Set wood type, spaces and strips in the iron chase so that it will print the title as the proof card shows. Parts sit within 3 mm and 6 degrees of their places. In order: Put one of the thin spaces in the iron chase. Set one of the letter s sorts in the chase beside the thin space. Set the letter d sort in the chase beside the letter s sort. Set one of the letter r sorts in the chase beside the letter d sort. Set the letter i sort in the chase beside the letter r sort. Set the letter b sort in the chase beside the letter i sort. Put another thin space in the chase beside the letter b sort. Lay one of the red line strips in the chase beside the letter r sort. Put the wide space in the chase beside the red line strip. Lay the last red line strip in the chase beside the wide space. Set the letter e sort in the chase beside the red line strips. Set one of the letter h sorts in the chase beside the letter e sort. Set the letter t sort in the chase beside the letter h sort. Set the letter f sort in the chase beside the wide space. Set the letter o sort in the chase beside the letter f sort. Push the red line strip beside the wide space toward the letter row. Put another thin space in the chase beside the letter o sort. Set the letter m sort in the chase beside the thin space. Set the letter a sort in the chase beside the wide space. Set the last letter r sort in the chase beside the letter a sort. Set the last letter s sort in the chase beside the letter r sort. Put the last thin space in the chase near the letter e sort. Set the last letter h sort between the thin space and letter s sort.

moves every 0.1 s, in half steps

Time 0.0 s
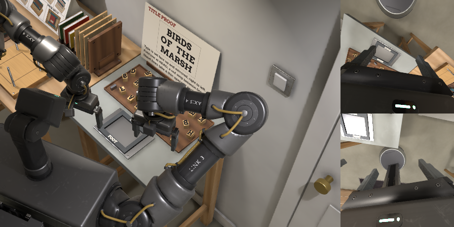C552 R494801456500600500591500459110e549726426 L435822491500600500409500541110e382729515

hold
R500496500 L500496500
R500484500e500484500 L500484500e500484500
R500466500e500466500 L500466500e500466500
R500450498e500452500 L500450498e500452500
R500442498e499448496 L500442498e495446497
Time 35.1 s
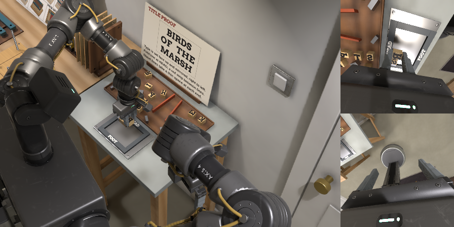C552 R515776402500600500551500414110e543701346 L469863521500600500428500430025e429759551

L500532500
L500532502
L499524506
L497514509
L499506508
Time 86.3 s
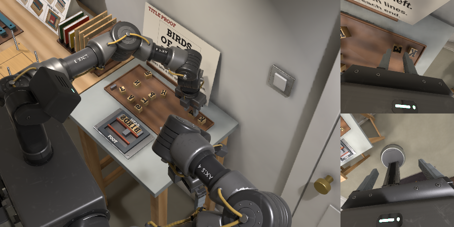C552 R515776402500600500551500414110e543701346 L527865535508599509578500437033e468767527

L500522500
L502518500
L500510500
L498506500
hold
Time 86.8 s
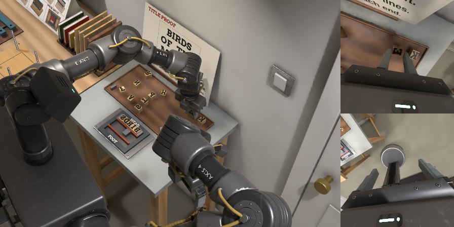C552 R515776402500600500551500414110e543701346 L527869535508599509578500437033e468769526

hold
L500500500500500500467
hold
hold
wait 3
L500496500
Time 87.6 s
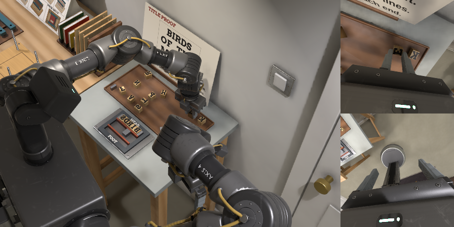C552 R515776402500600500551500414110e543701346 L527869535508599510578500437025e468770526

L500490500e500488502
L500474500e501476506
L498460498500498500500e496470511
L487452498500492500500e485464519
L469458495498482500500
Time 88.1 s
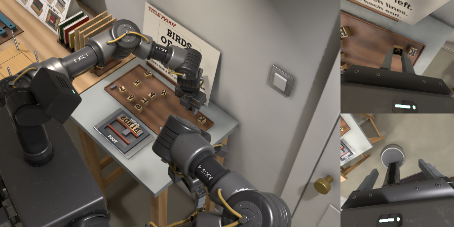C552 R515776402500600500551500414110e543701345 L526862535507599510579500439025e467764528

L431470488496462501500
L395486482496442501500
L374496478496428503500
L366500476496424503500
L361502474496420503500e414506550
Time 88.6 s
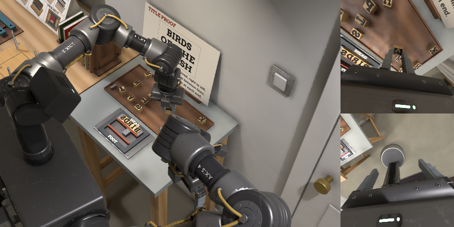C552 R515776402500600500551500414110e543701345 L502858531503599510598499483025e449762542

L361502474498420502500e416498544
L364500476498420502500e429486533
L363500474501422504500e430492529
L367500475501424504500e433492524
L374506476503428504500e441490521
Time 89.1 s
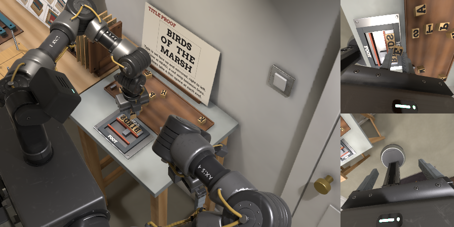C552 R515776402500600500551500414110e543701345 L468858525495599509588500548025e430761551

L405508483503446504500
L443512490500468502500
L475512494500484502500
hold
L500504498
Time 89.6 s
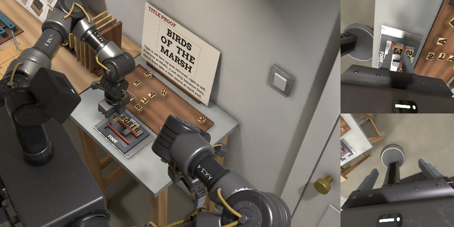C552 R515776402500600500551500414110e543701345 L455860522492599509572500570025e424761552

L500502500
hold
hold
hold
L500510500
L502522500
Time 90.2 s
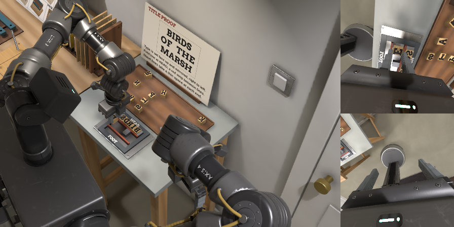C552 R515776402500600500551500414110e543701345 L455861522492599509572500570025e424761552

L500532500
L500534500
L496526503
L497512505
L495504505
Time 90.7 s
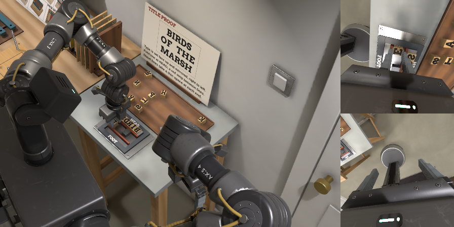C552 R515776402500600500551500414110e543701345 L454868523491599509572500570025e424766552

L498502500500500500510
L498502500500500500504
hold
L500500500
hold
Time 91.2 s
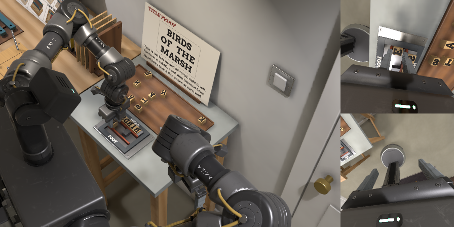C552 R515776402500600500551500414110e543701345 L454868523491599509572500570029e423766552

hold
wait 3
L500496500
L502490500
L506476499
L518466497
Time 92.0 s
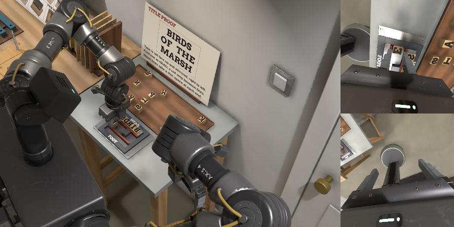C552 R515776402500600500551500414110e543701345 L454866523492599509572500570029e424765552

L551470491498496498500
L589480486497492496504e564480482
L619492485497490494500
L637496483497488494500
L641500481495488495500
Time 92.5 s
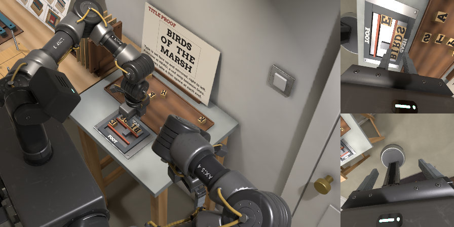C552 R515776402500600500551500414110e543701346 L476862520494600506567499574033e439762547

L640500479495488495500
L639500481497488492500
L639500481497488492500e594506436
L635500482497488494500
L631500482495488495500
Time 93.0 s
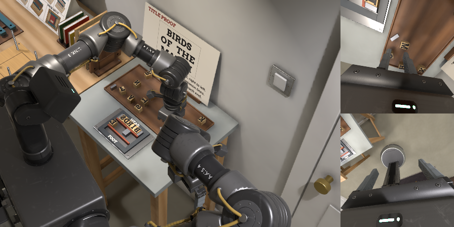C552 R515776402500600500551500414110e543701346 L511862515498600502559500581033e462764532

L597506487497492494500
L560512493499496496500
L524512498
L506508501
hold
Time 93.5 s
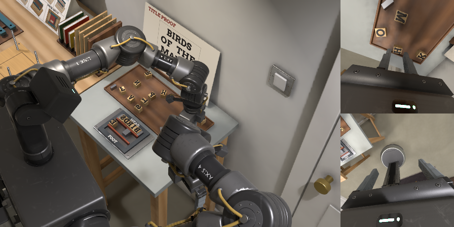C552 R515776402500600500551500414110e543701346 L525863513499600500556500583033e472767522

hold
hold
hold
hold
hold
L500498502
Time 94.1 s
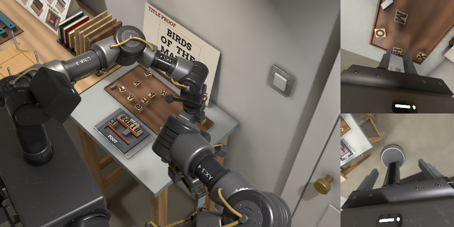C552 R515776402500600500551500414110e543701345 L525864513500600500556500583033e471767522

hold
hold
hold
L498510500
L498518502
L498524502
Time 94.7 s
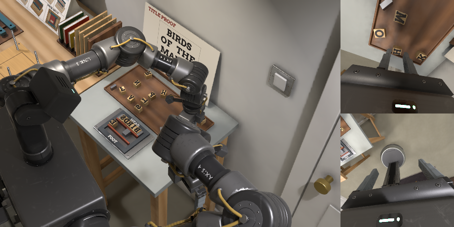C552 R515776402500600500551500414110e543701345 L525865513500600500556500583033e472768522

L500522500
L500518500
L500512500
hold
hold
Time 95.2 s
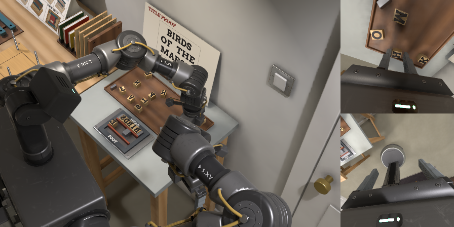C552 R515776402500600500551500414110e543701345 L525869513500600500556500583033e472771521

L500500500
L500500500500498500467
hold
hold
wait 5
L500496500
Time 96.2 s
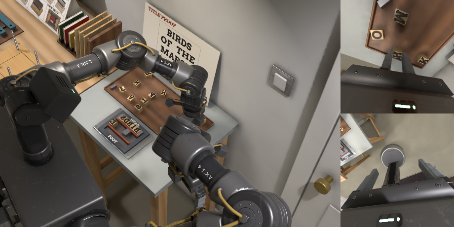C552 R515776402500600500551500414110e543701346 L525869513500600500555500583025e472771521

L500490500
L500476500
L498464500500502500500
L494454501500508500500
L486456501498520500500
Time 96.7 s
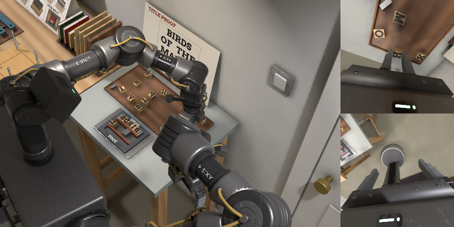C552 R515776402500600500551500414110e543701346 L525864513500600500556500583025e471767523

L468468502498546500500e475460529
L446484506500574500500e466460539
L432494506500596500500
L426498507500602500500
L424500506500606500500
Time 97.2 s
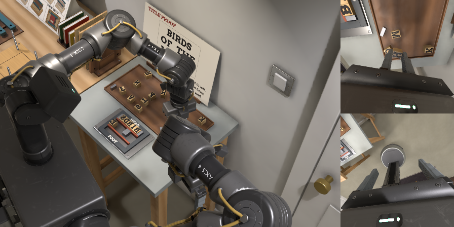C552 R515776402500600500551500414110e543701346 L512859514500600500594500533025e462758532

L426500507500606500500
L426500505500606502500e457470532
L426500505500606502500e457478530
L426500505498606500500e447494534
L426500507498606500500e436510540
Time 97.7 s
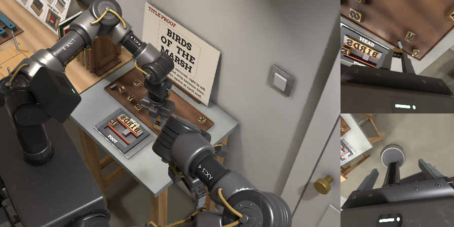C552 R515775402500600500551500414110e543701346 L494858516500600500584500446025e451753541

L424502508500606500500e441510533
L424500508500606500500e439508531
L424498506500608500500e436508530
L426500505500608500500
L426500505500606500500e434512526
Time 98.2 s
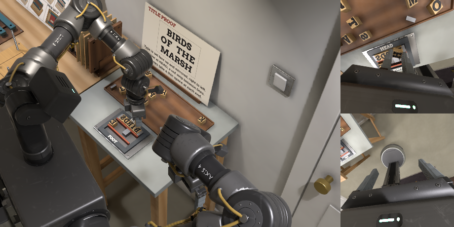C552 R515775402500600500551500414110e543701346 L475859518500600500509500400025e435755549

L426500507500606500500e433514524
L428500507500602502500e436510520
L434504506500594502500e448502516
L452508505500570500500e461500509
L472512501500542500500e479504506
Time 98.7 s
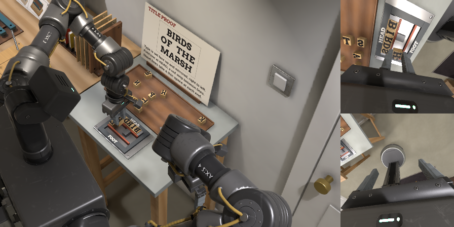C552 R515775402500600500551500414110e543700346 L459859519500600500434500425025e421756553

L488512500
hold
L500502500500500500500
hold
L500500500
hold
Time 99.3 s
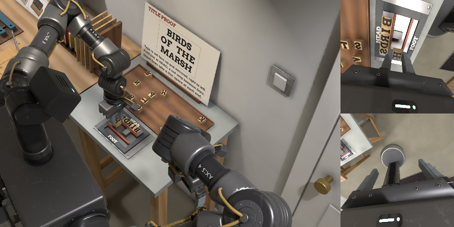C552 R515776402500600500551500414110e543701346 L457861519500600500429500430025e420758553

hold
L500510500
L500522500e496526501
L500532500500502500500e496540499
L498534500
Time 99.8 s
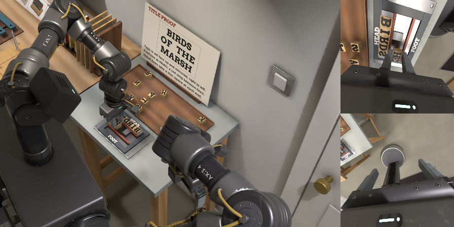C552 R515776402500600500551500414110e543701345 L457865519500600500428500430025e419762553

L496524503
L495514505
hold
L498502500500500500510
L498502500500500500504
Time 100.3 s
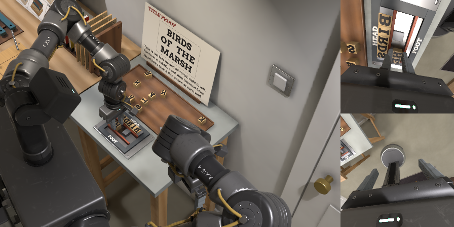C552 R515776402500600500551500414110e543701345 L457868520500600500428500431025e418765553

hold
hold
hold
hold
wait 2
L500496500
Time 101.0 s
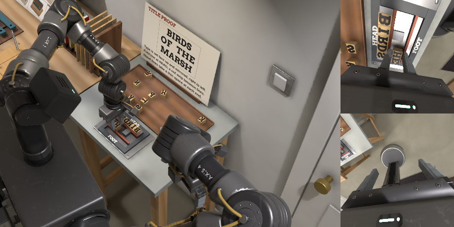C552 R515776402500600500551500414110e543701345 L457868520500600500428500431029e418765553

L502492500
L502478500500498500500
L505468503500492500500
L513468518500472500500
L526478532500448500504
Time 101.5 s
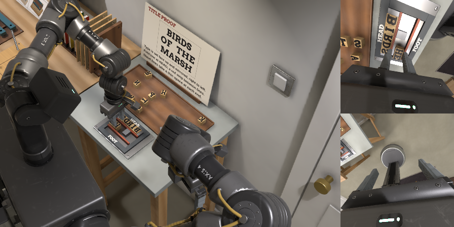C552 R515776402500600500551500414110e543701345 L458863522500600500437500423029e417762554

L539488550500424500500
L548496561500408500500
L551500566500402500500e516498497
L551500566500400502500e526500495
L550498564500400500500e530502495
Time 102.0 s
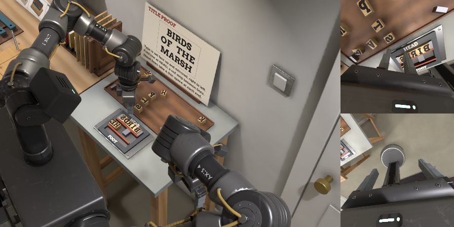C552 R515776402500600500551500414110e543701345 L470862537500600499511499401033e420761553

L550498564500400500500
L548500562502404500500
L543506555502414500500
L532508541502436500500
L519512525500464500500
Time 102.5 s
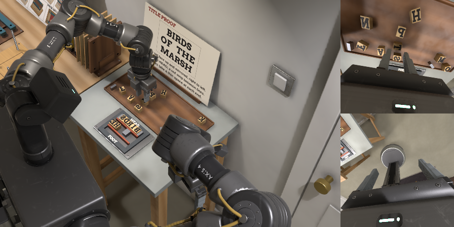C552 R515776402500600500551500414110e543701345 L480863550500600500572500431033e427764551

L508510509500486500500
L502506502
hold
hold
hold
L500508500
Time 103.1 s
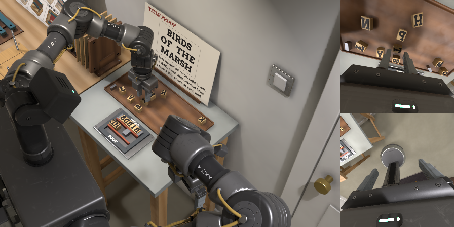C552 R515776402500600500551500414110e543701345 L481864551500600500575500434033e428765551

L500516502
L500522500
L500522500
L500518500
L500512500
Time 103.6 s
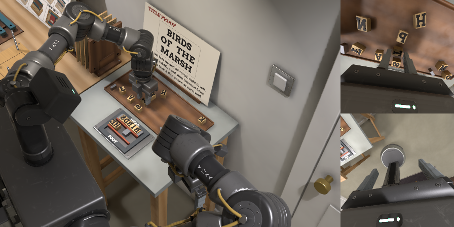C552 R515776402500600500551500414110e543701345 L481868551500600500575500433033e429768550

hold
L500502500
L500500500
L500500500502500500467
hold
hold
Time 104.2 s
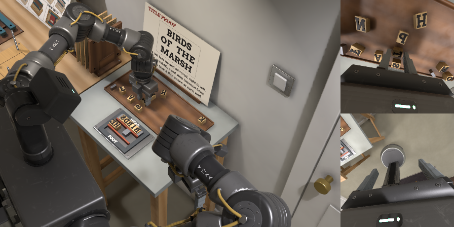C552 R515776402500600500551500414110e543701345 L481869551500600500575500433032e429768550

hold
hold
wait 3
L500496500
L500490500
L500476500
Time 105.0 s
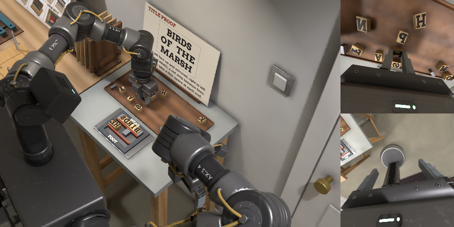C552 R515776402500600500551500414110e543701345 L481868551500600500575500433025e429768550

L498464498500498500500
L495456493500492500500
L489458484498482500500
L479470461498456500500
L467484439500426500500e469498508
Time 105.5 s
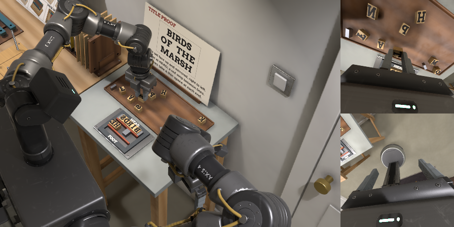C552 R515776402500600500551500414110e543701345 L478859546500600500587500450025e425764552

L456494423500406500500e471504507
L451498417498400500500
L450502416498396500500
L452500415498394500500e492508499
L455502419498400500500e502494500
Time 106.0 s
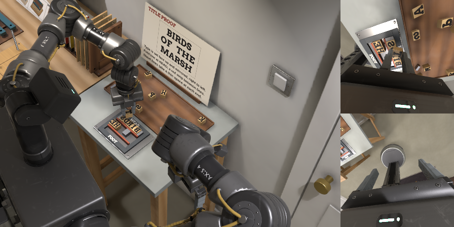C552 R515775402500600500551500414110e543701345 L466859526501600501594499534025e418766553

L458504422498406500500
L467510443498432502500
L480510467498458502500
L492510487500482500500
L497506496
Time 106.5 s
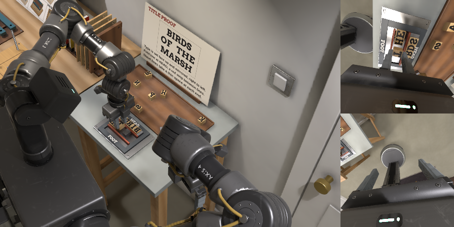C552 R515776402500600500551500414110e543701346 L461861516500600500572500570025e420767553

hold
hold
hold
L500512500
L500524500
L500532500
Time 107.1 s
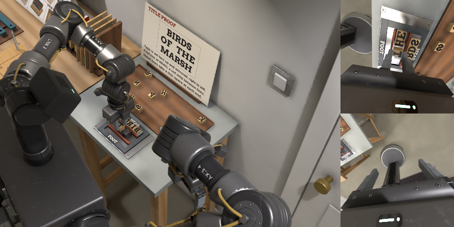C552 R515776402500600500551500414110e543701346 L461864516500600500572500570025e420769553

L500532500
L498524500498500500500
L497514505
L497504505
L496502503500500500510
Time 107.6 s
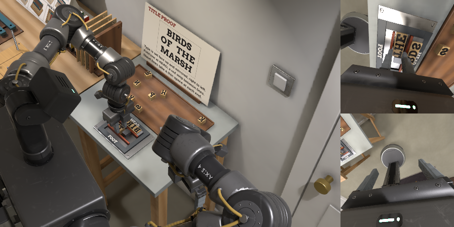C552 R515776402500600500551500414110e543701346 L460868517500600500572500570025e419772552

L498502500500500500504
hold
hold
L500500500
hold
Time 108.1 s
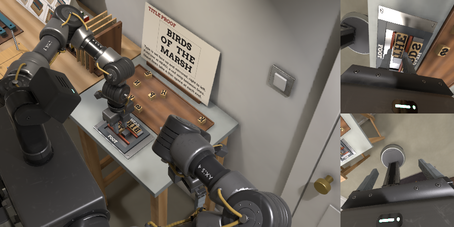C552 R515776402500600500551500414110e543701346 L460868517500600500572500570029e419772552

hold
hold
hold
L500496500
L500492500
L500478502500502500500
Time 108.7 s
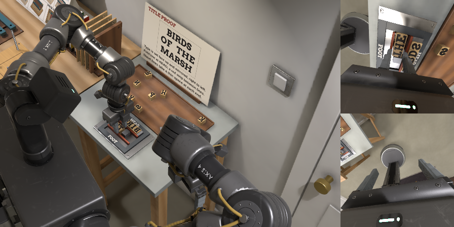C552 R515776402500600500551500414110e543701346 L460868517500600500572500569029e419772552

L501466508500510500500
L499466531500536500500
L498478557500566500504
L497490582500590500500e459472509
L497496594500604500500
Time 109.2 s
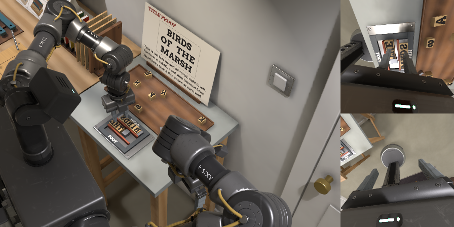C552 R515776402500600500551500414110e543701345 L460862526500600499593500537033e413766554

L495500598502610500500
L497500598502612500500
L498498600500614500500
L497498598500614500500e490484502
L497500596500610498500e496480501
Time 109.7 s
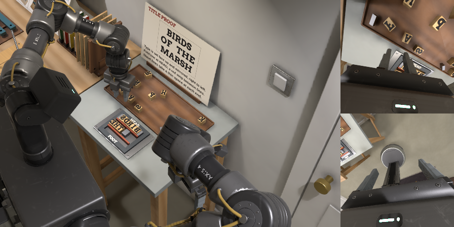C552 R515776402500600500551500414110e543701345 L459862551500600499584500445033e407762555

L496502590502602498500
L498508569502578500500
L499512541502548500500
L499510516500522500500
L499506504500508500500
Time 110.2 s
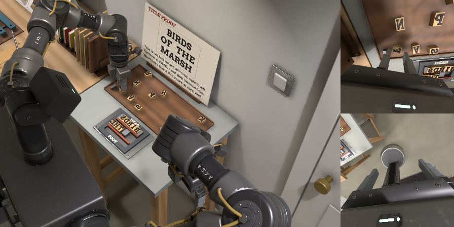C552 R515776402500600500551500414110e543701345 L459864566500600499541500409033e409761555

hold
hold
hold
L500508500
L500518500
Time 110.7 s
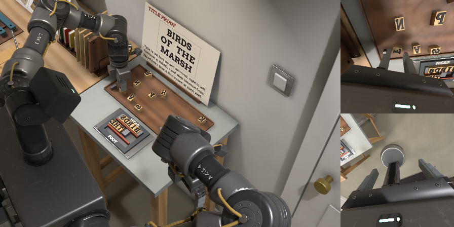C552 R515776402500600500551500414110e543701345 L459865566500600500540500409033e409761555

L500524500
L502522502
L502516500
L500510500
L500504500502500500500
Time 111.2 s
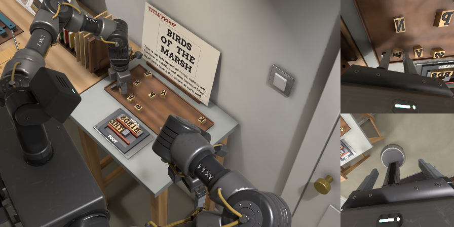C552 R515776402500600500551500414110e543701345 L459869566500600500540500409033e410764555

hold
hold
L498500500500500500467
hold
hold
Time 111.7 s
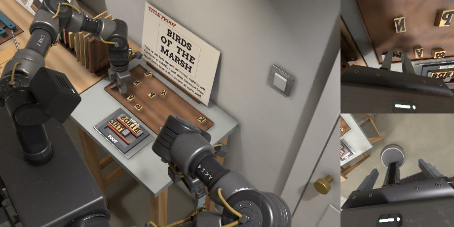C552 R515776402500600500551500414110e543701345 L459869566500600500540500408025e410764555

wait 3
L500496500
L500492500
L502476500
L502462498500498500500
L502454489500492500500
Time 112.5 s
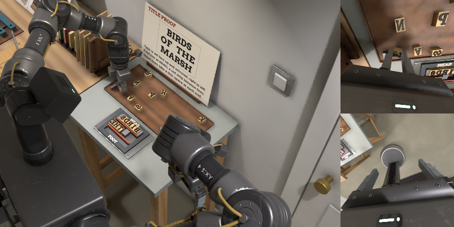C552 R515776402500600500551500414110e543701345 L459865566500600500541500409025e409762555

L502458477500480500500
L509470448500452500500
L514484420498424500500
L516496399498404500500e516506499
L517500391498396500500
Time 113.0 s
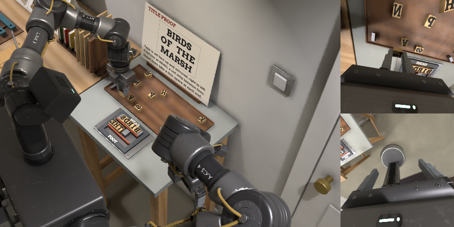C552 R515776402500600500551500414110e543701345 L461859552500600500578500437025e408761555

L518500387500392500500
L520500387500392500500
L518500387498392500500
L519500389498392500500e567516486
L517502391498394500500e574510483
